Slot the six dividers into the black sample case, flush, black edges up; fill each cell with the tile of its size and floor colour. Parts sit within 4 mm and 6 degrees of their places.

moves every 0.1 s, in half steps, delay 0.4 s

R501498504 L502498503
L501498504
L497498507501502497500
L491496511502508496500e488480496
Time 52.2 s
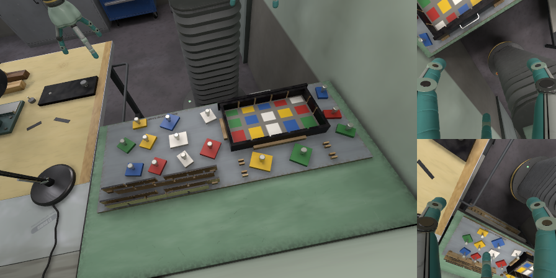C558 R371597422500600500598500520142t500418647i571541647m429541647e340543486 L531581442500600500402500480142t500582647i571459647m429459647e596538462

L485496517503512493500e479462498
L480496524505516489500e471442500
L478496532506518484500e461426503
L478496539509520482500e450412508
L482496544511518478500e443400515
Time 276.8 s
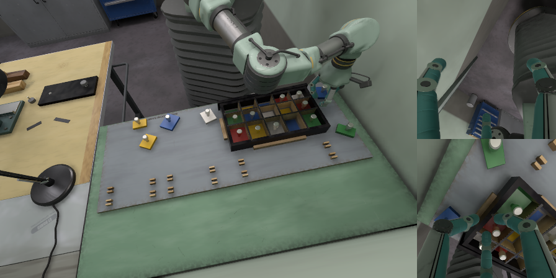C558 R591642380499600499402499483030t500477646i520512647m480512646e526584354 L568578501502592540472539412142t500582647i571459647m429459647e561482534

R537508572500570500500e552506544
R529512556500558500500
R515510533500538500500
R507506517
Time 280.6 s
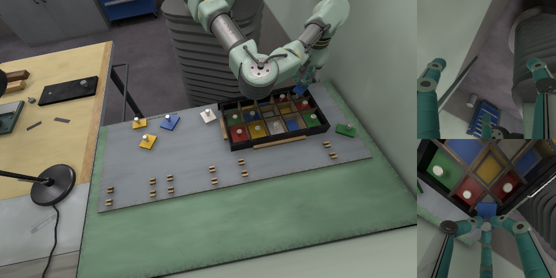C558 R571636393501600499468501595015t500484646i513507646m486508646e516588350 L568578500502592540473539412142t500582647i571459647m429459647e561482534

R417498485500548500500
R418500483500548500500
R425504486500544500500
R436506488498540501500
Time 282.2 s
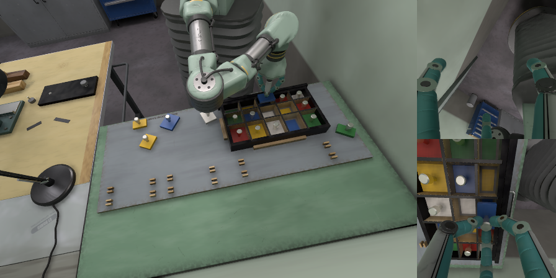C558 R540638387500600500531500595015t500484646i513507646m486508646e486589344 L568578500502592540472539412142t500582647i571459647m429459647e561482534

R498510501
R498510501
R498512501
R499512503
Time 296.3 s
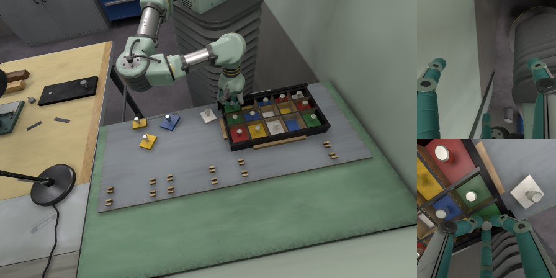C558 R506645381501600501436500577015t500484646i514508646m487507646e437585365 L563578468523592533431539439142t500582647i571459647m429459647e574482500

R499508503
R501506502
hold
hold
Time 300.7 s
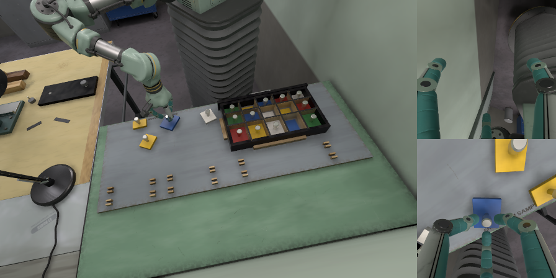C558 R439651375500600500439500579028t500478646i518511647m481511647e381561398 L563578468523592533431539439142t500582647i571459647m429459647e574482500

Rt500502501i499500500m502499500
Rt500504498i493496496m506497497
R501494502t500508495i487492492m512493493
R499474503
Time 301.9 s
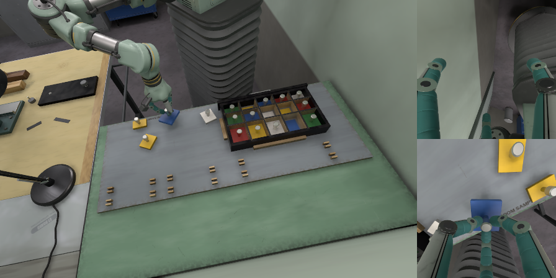C558 R444638374500600500436500577015t500484646i513507646m486507646e381560398 L563578468523592533431539439142t500582647i571459647m429459647e574482500

R640496489500482500500
R640494489500482500500
R640496489499482498500
R639496487499482498500
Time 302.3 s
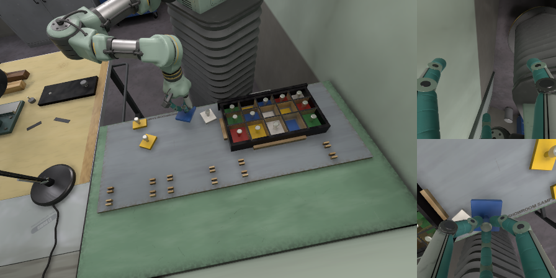C558 R466636371500600500429500571014t500484646i513507646m487507646e397571382 L563578467523592533431539439142t500582647i571459647m429459647e574482500

R639496487497484499500
R637496488498484501500
R637496488500482500500
R637496488499482498500
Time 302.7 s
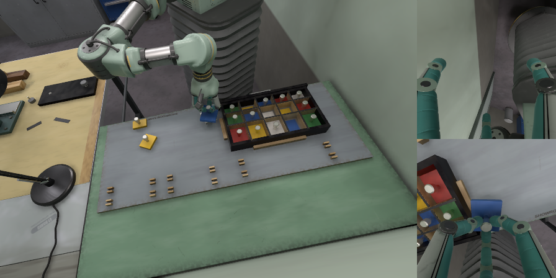C558 R489636368500600500422500563014t500484646i513507646m487507646e419578369 L563578468523592533431539439142t500582647i571459647m429459647e574482500

R639496487499482498500
R639496487499482498500
R639496487499482498500
R637496488499482498500
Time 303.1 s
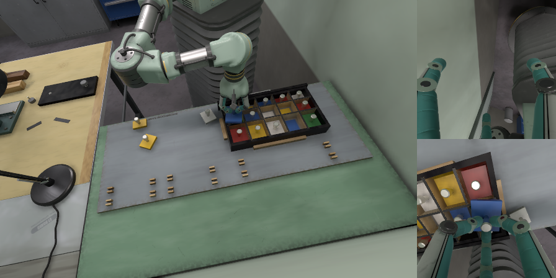C558 R513636365500600501416500554014t500484646i513507646m487507646e443580363 L563578468523592533431539439142t500582647i571459647m429459647e574482500

R637496488497484499500
R634496490497484499500
R627498490497484499500
R604504492499484498500
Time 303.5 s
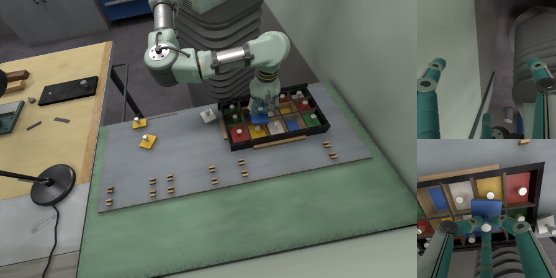C558 R536636362500600501411500545014t500484646i513507646m487507646e466579363 L563578468523592533431539439142t500582647i571459647m429459647e573482500

R576508494499484498500
R541508496
R517504500
hold
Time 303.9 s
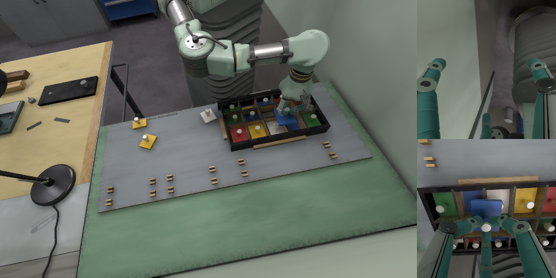C558 R558636360500600500407500537014t500484646i513507646m487507646e487577368 L563578468523592533431539439142t500582647i571459647m429459647e573482500

R498498501
hold
hold
hold
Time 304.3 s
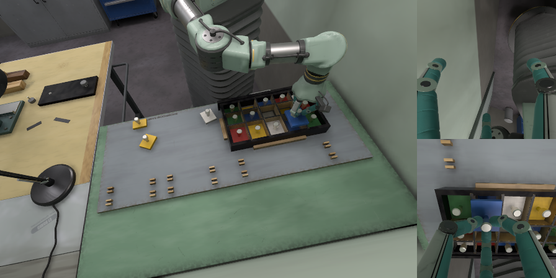C558 R563638359500600500405500532014t500484646i513507646m487507646e493577370 L563578468523592533431539439142t500582647i571459647m429459647e573482500

hold
R497498502
hold
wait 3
R497502502
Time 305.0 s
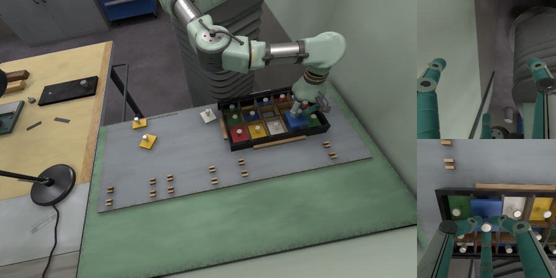C558 R563638359500600500405500533014t500484646i513507646m487507646e493577370 L563578468523592533431539439142t500582647i571459647m429459647e573482500

R496506501498498501500
R496510501
R498510501
R499510503t500512494i485492491m515491491
R499510503
R499512503
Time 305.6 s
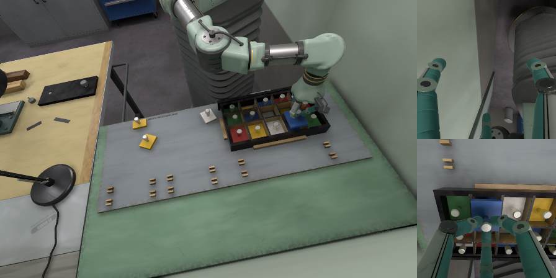C558 R562639359500600499405500532014t500484646i513507646m487507646e493578370 L563578468523592533431539439142t500582647i571459647m429459647e573482500

R499512503
R498512501
R498512501
R497512502
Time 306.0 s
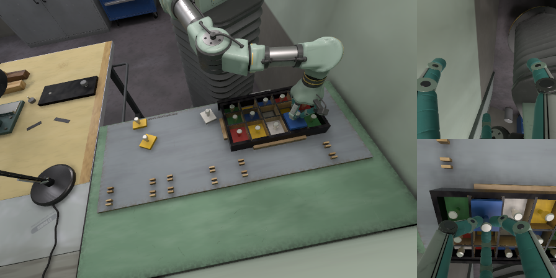C558 R563642359500600499405500532014t500484646i513507646m486507646e493579370 L563578468523592533431539439142t500582647i571459647m429459647e573482500

R498512504
R499510503
R499510503
R499510503
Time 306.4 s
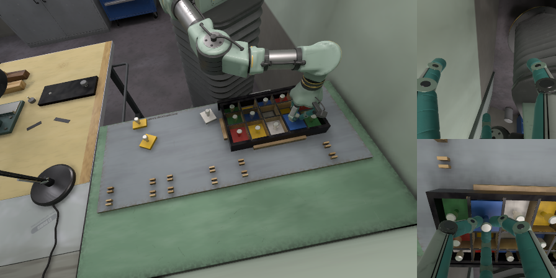C558 R562644359500600499405500532014t500484646i513507646m486507646e493581371 L563578468523592533431539439142t500582647i571459647m429459647e573482500

R499512503
R499512503
R498512501
R497512502
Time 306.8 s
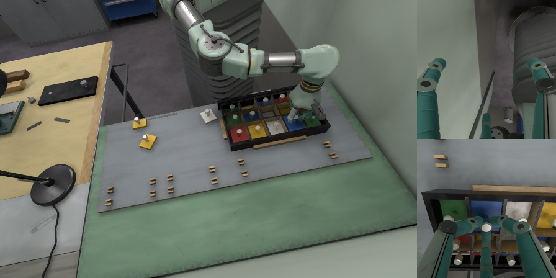C558 R563647359500600499405500532014t500484646i513507646m486507646e493582371 L563578468523592533431539439142t500582647i571459647m429459647e573482500

R497512502
R499508503
hold
hold
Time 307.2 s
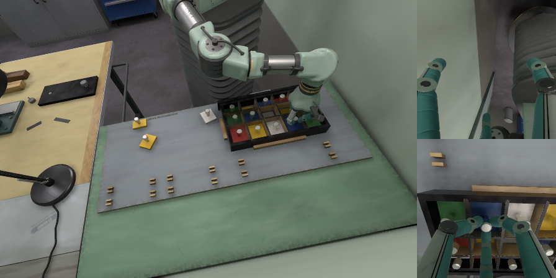C558 R563649359500600499405500532014t500484646i513507646m486507646e493584372 L563578468523592533431539439142t500582647i571459647m429459647e573482500

hold
Rt500508496i490494494m511494494
R497498502t500502499i497498499m503498499
Rt500499500i501500500m499500500
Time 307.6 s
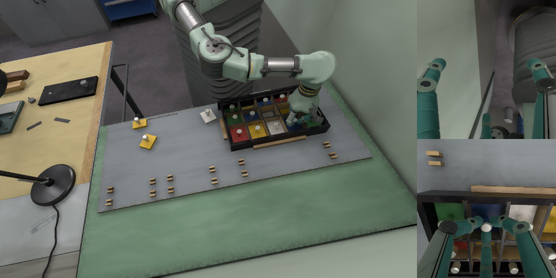C558 R563651359500600499405500532014t500484646i513507646m486507646e493585372 L563578468523592533431539439142t500582647i571459647m429459647e573482500

Rt500498500i502501500m498501500
Rt500497500i503502500m497502500
hold
hold
Ri502502500m498501500
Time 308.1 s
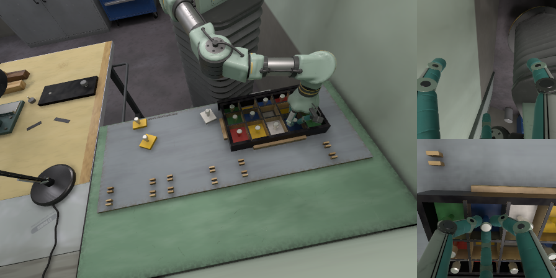C558 R563651359500600499405500532018t500482646i515508647m485508646e493585372 L563578468523592533431539439142t500582647i571459647m429459647e573482500

R497490502t500499500m499501500
R492470503500504500500m499501500
R480450506500510500500t500497500i503502500m498502500
R444448514500518500500e443486474
R407458523500526500500i502501500
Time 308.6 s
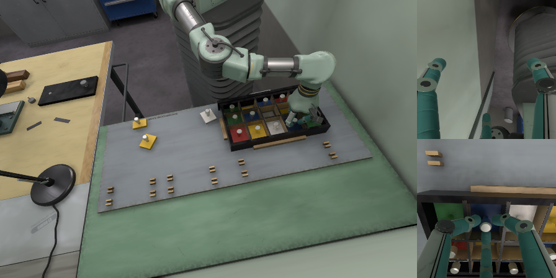C558 R562651359500600499405500532024t500480646i517510647m482509646e493585372 L563578468523592533431539439142t500582647i571459647m429459647e573482500

R379476530500530500500m499501500
R369488532500532500500
R365496533500534500500
R365498533501534502500
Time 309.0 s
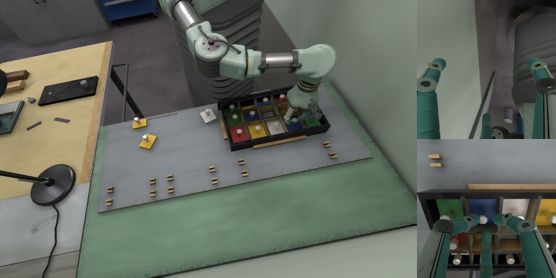C558 R558644360500600499407500538029t500477646i520512647m481511646e485582368 L563578468523592533431539439142t500582647i571459647m429459647e574482500

R367498533501534502500
R367498533503532501500
R367498533503532501500
R366498534502532499500
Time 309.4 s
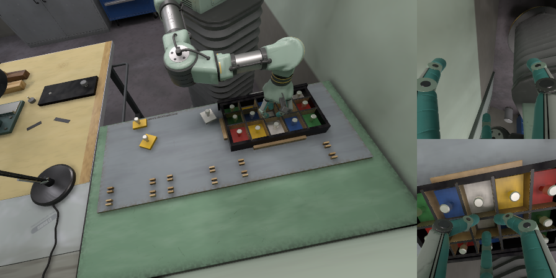C558 R536642365500600499416501555030t500477646i520512647m480512646e463584363 L563578468523592533431539439142t500582647i571459647m429459647e574482500

R366496534500532500500
R368498535501532502500
R372500532501534502500
R382506530501532502500
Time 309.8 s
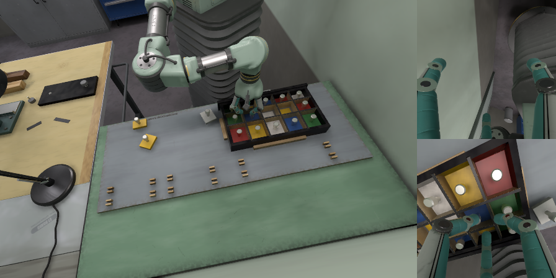C558 R514642371500600499428501569030t500477646i520512647m480512646e441585364 L563578468523592533431539439142t500582647i571459647m429459647e574482500

R405512524501528502500
R433516519501522502500
R465512512500514500500
R485506506
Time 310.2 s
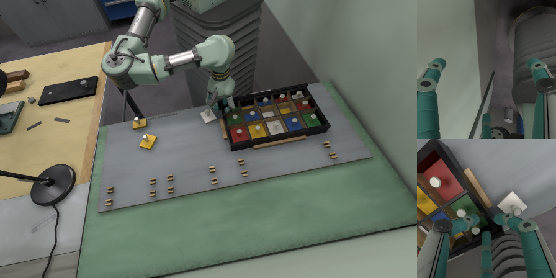C558 R492643376500600499443501582030t500477646i520512647m480512646e419584370 L563578468523592533431539439142t500582647i571459647m429459647e574482500

hold
hold
hold
hold
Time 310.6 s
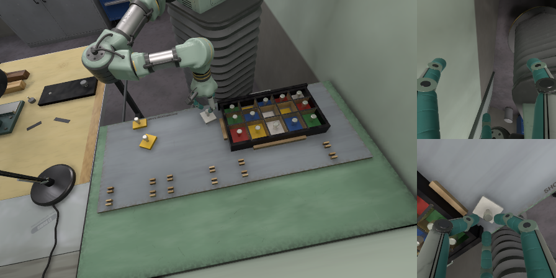C558 R481645379500600500453500588030t500477646i520512647m480512646e411582374 L563578468523592533431539439142t500582647i571459647m429459647e574482500

hold
R501498504
hold
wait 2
R501510504
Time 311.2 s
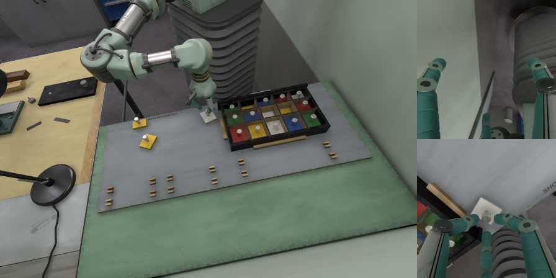C558 R480646379500600500454500589030t500477646i520512647m480512646e410582374 L563578468523592533431539439142t500582647i571459647m429459647e574482500

R502524503
R502532503
R502532503t500503500i497498500m503498500
R499524503t500504500i496497500m504498500
R499514503m504498500
R499506503500500500500t500504501i496497500m504498500
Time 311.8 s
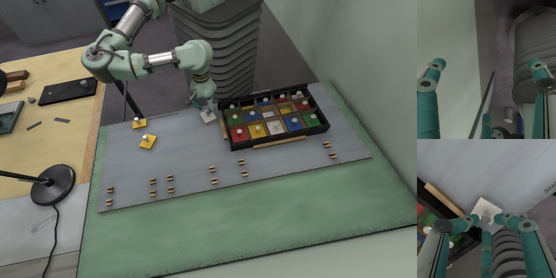C558 R481648379500600500453500588030t500477646i520512647m480512646e411584375 L563578468523592533431539439142t500582647i571459647m429459647e574482500

Rt500504501i496498500m504497500
Rt500504500i495498500m504497500
Rt500501500i498499500m504497500
Rt500504498i496498498m503498498
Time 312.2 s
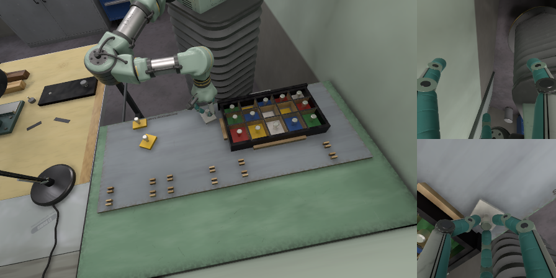C558 R481652379500600500453500589022t500481646i517509647m483510646e411586375 L563578468523592533431539439142t500582647i571459647m429459647e574482500

R501492502t500509496i490494495m509495495
R499474503t500513494i485491491m514492491
R501448502t500514493i483490489m516491490
R504424502500492500500i484490490
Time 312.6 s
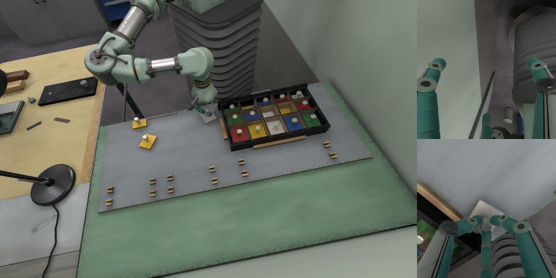C558 R481653379500600500453500589017t500483647i514508647m486508647e411586375 L563578468523592533431539439142t500582647i571459647m429459647e574482500

R514414503500484500500
R534426501500470500500
R558448499500462500500
R575472497501456502500
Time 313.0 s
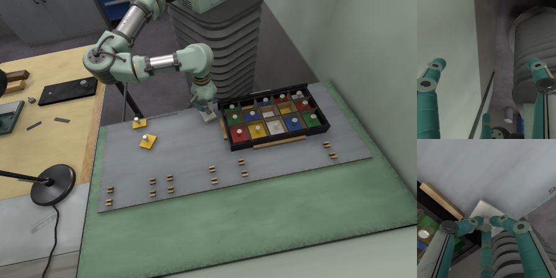C558 R481646379500600500453500588014t500485646i513508646m487507646e411583374 L563578468523592533431539439142t500582647i571459647m429459647e574482500

R583486497501454502500
R584492495500454500500
R584494495500454500500
R583496497499454498500
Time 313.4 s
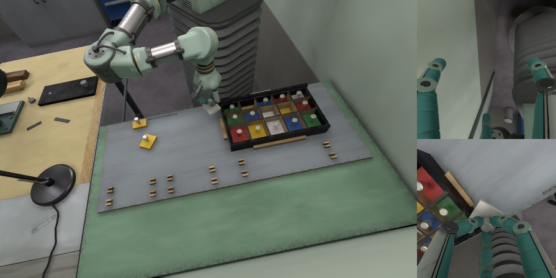C558 R489637378500600500436500577014t500485646i513508646m487507646e419581370 L563578468523592533431539439142t500582647i571459647m429459647e574482500

R583496497499452498500
R583496497499452498500
R584496495500454500500
R585496497500454500500
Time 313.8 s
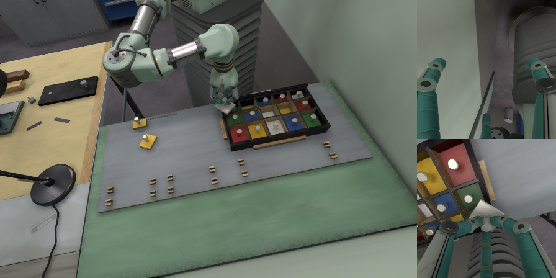C558 R503636377500600501418499557014t500485646i513508646m487507646e434581365 L563578468523592533431539439142t500582647i571459647m429459647e574482500

R585496497499454498500
R584496498499454498500
R583498497499454498500
R584498495497454499500
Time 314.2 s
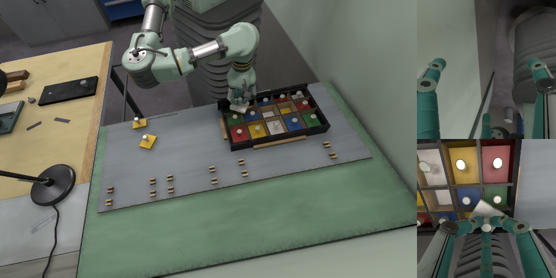C558 R517636376500600501406499533014t500485646i513508646m487507646e448580363 L563578468523592533431539439142t500582647i571459647m429459647e574482500

R581500495497454499500
R574506498500456500500i485489490m515492491
R559510498500460500500
R538508498499472498500
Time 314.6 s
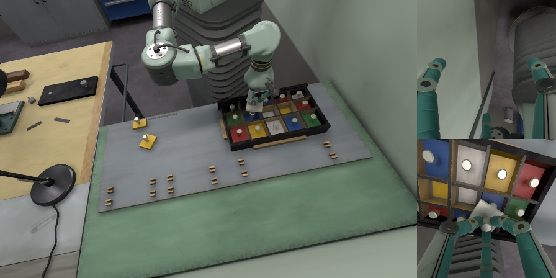C558 R531636375500600500400500507014t500485646i513508646m487507646e462578362 L563578468523592533431539439142t500582647i571459647m429459647e574482500

hold
hold
R499498503
R499498503500500500500
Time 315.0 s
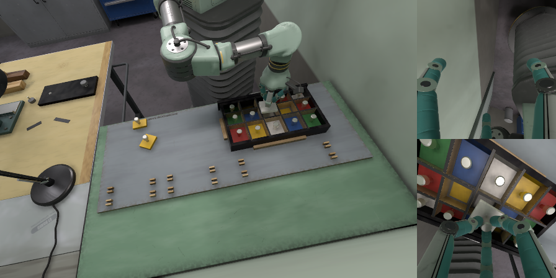C558 R542638374500600500401500483014t500485646i513508646m487507646e472577363 L563578468523592533431539439142t500582647i571459647m429459647e574482500

R499498503
R499500503
R498504504499498498500
R498508504499498496500
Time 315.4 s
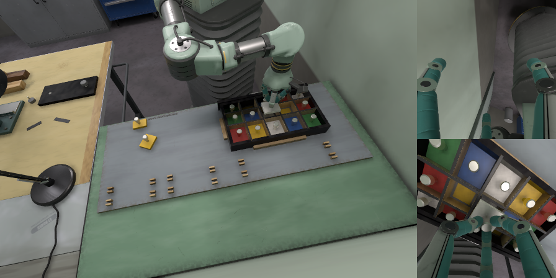C558 R543638373500600500402500481014t500485646i513508646m487507646e473577364 L563578468523592533431539439142t500582647i571459647m429459647e574482500

R497510502
R498510501
R499512503
R499512503
R499512503
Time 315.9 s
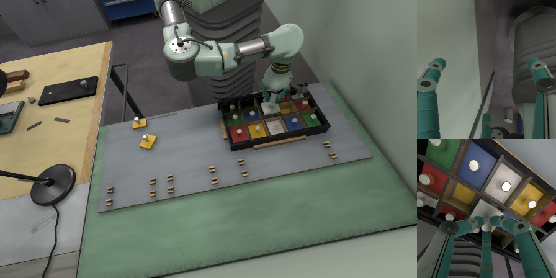C558 R543639374501600500402501480014t500485646i513508646m487507646e472578364 L563578468523592533431539439142t500582647i571459647m429459647e574482500

R499512503
R499512503e502518503
R499512503
R499512503
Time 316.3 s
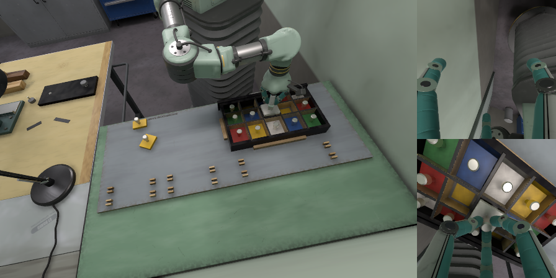C558 R542642374502600500402502480014t500485646i513508646m487507646e472580364 L563578468523592533431539439142t500582647i571459647m429459647e574482500

R499512503
R499512503
R498512501
R498510501
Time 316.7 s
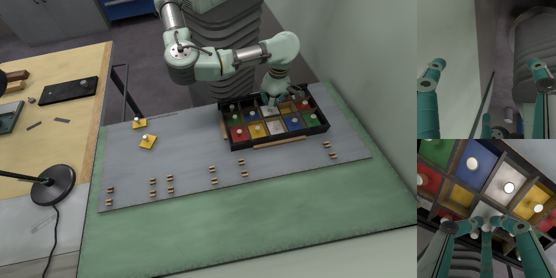C558 R542644374502600500402502480014t500485646i513508646m487507646e472582364 L563578468523592533431539439142t500582647i571459647m429459647e573482500

R498512501
R499512503
R499512503
R499512503
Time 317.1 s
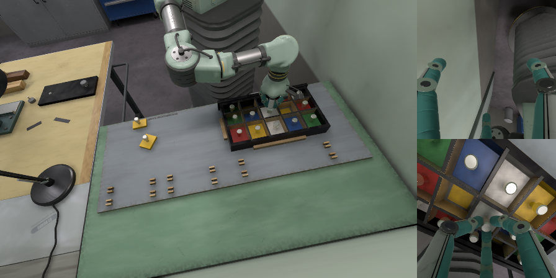C558 R542647374502600500402502480014t500485646i513508646m487507646e472584364 L563578468523592533431539439142t500582647i571459647m429459647e573482500

R499510503
R499508503
hold
hold
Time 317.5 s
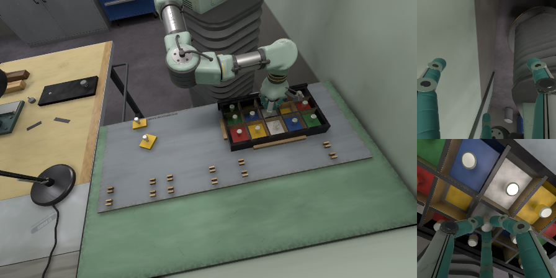C558 R542649374502600500402502480014t500485646i513508646m487507646e472585365 L563578468523592533431539439142t500582647i571459647m429459647e574482500

hold
hold
hold
R498498501
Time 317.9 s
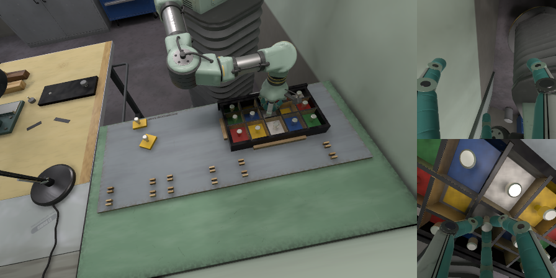C558 R542651374502600500402502480014t500485646i513507646m487507646e472586365 L563578468523592533431539439142t500582647i571459647m429459647e574482500

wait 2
Rt500508496i490492494m510494495
Rt500502499i497498499m502499499
Rt500499500i501501500m499501500
Rt500498500i502501500m498501500
Rt500497500i503502500m497502500
Rt500497500i503502500
hold
R499498503t500498500i502501500m498501500
R497490502
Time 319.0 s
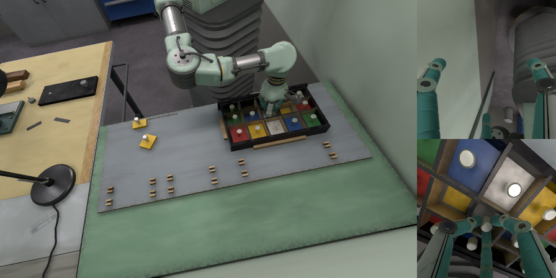C558 R542651374502600500402502480020t500482647i515509646m485509646e472586365 L563578468523592533431539439142t500582647i571459647m429459647e574482500

R492468503
R474448501t500498500i502501500m497502500
R438446501t500498500
R398458500i502501500
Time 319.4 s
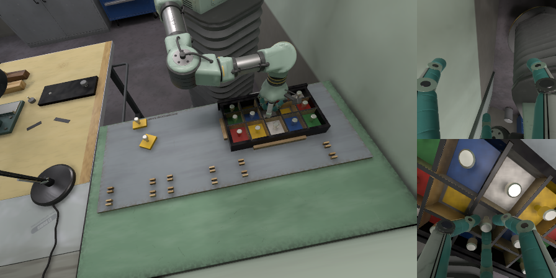C558 R542651374502600500402502480025t500479647i518510646m483510646e471586365 L563578468523592533431539439142t500582647i571459647m429459647e573482500

R370476502
R360488502
R356496502
R357496501499498503500
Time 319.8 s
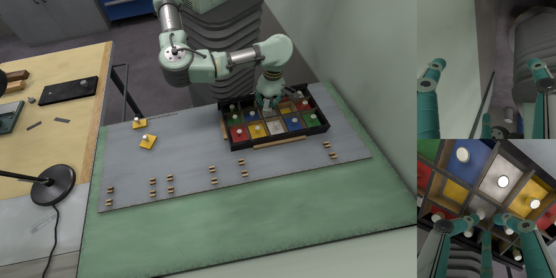C558 R534644374502600500402502480030t500477647i520511647m480512646e463581363 L563578468523592533431539439142t500582647i571459647m429459647e574482500

R359496503
R360498504
R357498504501500502500
R357498504
